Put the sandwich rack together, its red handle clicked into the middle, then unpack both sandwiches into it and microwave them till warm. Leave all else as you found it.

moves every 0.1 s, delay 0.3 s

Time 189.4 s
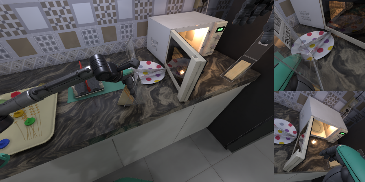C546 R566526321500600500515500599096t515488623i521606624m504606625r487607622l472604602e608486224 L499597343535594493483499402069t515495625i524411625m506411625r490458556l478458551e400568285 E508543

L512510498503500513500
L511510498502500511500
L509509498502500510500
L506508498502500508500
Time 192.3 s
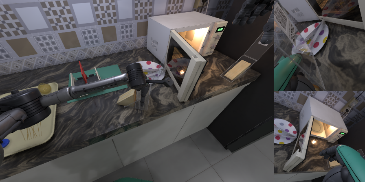C546 R566526321500600500515500599096t515488623i521606624m504606625r487607622l472604602e608486224 L507606342500600500483500401088t515505624i524402625m506401625r490460565l479461558e420570297 E508543

L499467501499508502500t500494500i500505500m500508500
L498473501498513502500t500491499i500510500m500512500
L496480501498516503500t500489500i500512500m500512500
L496484501498517503500t500490500i500511500m500511500
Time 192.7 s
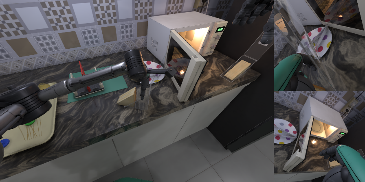C546 R566526321500600500515500599096t515488623i521606624m504606625r487607622l472604602e608486224 L507594342500600499481499402079t515499625i524405626m506405625r490460566l478461559e421566300 E508543

L496486501497518503500t500496500i500505500m500505500e494488502
L497487501497518503500t500497500i500505500m500504500e495488502
L496489501498518504500t500497500
L495490501498517503500t500498500i500502500m500502500
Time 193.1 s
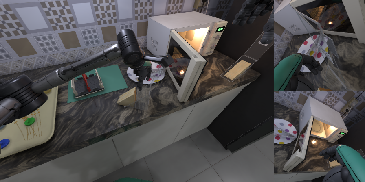C546 R566526321500600500515500599096t515488623i521606624m504606625r487607622l472604602e608486224 L505585342495600497460495408055t515488625i524417625m506419625r490460566l478461559e419561301 E508543

L492493502497517503500t500489499i499506500m500506499r500499498l501499498
L491495502497517503500t500498500i500502500m500501500r500499500l501500500
L490497502498517503500t500501500i500499500m500498500r500500501l500500501
L489500502498518503500
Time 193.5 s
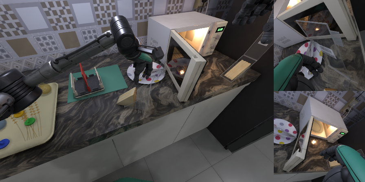C546 R566526321500600500515500599096t515488623i521606624m504606625r487607622l472604602e608486224 L503580343488599495436489424047t515484625i524422625m506423625r490460566l478461559e417556301 E508543

L490503502498518504500
L492506501497517504500
L495508501497517503500
L496510500498517503500
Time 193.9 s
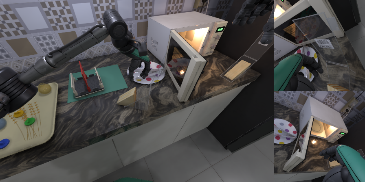C546 R566526321500600500515500599096t515488623i521606624m504606625r487607622l472604602e608486224 L499579344482598496421483442045t515483624i524423626m506423625r490460566l479461560e415555301 E508543

L497512500498517503500
L497513500497517504500
L497512500497518504500
L498512500498518503500
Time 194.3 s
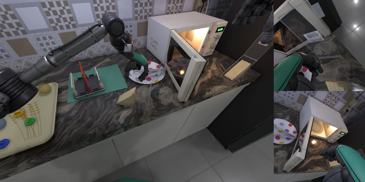C546 R566526321500600500515500599096t515488623i521606624m504606625r487607622l472604602e608486224 L496582344476597498409477465046t515483624i524422626m506423625r490460566l478461560e415556301 E508543

L498513500498517503500
L497513500498517504500
L497511500498516503500
L498509500498514502500
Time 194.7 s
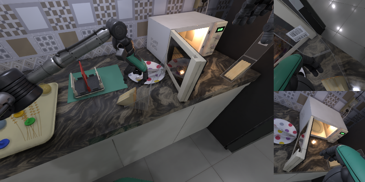C546 R566526321500600500515500599096t515488623i521606624m504606625r487607622l472604602e608486224 L495588344471596501405471491046t515483624i524422626m506423625r490460566l478461560e418557302 E508543

L499506500499508502500
hold
hold
hold
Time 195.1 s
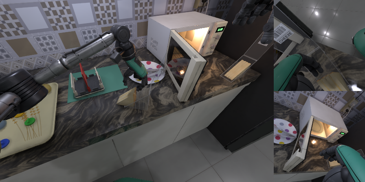C546 R566526321500600500515500599096t515488623i521606624m504606625r487607622l472604602e608486224 L493593344467594505407467514046t515483624i524422626m506423625r490460566l478461560e421558303 E508543

hold
L495504497500500502500
L491509496500501503500e494499498
L493515497e495501498
L498519499500500501500
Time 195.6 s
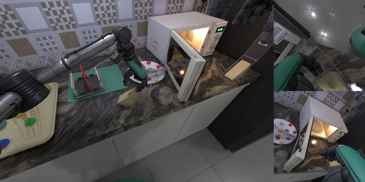C546 R566526321500600500515500599096t515488623i521606624m504606625r487607622l472604602e608486224 L493593345466594506407466516046t515483624i524422626m506423625r490460566l478461560e422558303 E508543

L500521499
L500520500
L499517500
L499513500
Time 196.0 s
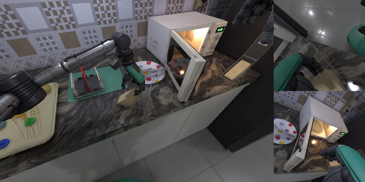C546 R566526321500600500515500599096t515488623i521606624m504606625r487607622l472604602e608486224 L491599343463593506409463517046t515483624i524422626m506423625r490460566l478461560e420559302 E508543

L500506500
hold
Li500501500
Lt500497500i500503500m500502500
